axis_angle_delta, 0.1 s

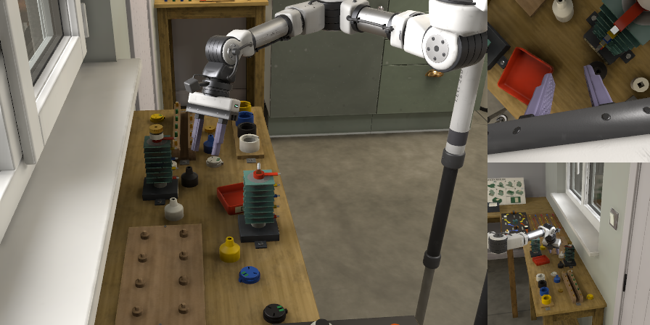R 781 -8 107, 22 38 -90, 86 -52 -1, 42. Base. Camera 795 1219 737, -7 -87 -48, -100 8 0

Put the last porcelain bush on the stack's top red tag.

position: 3.2 -3.9 -2.2; rotation: 0.00 0.00 1.00 6.0
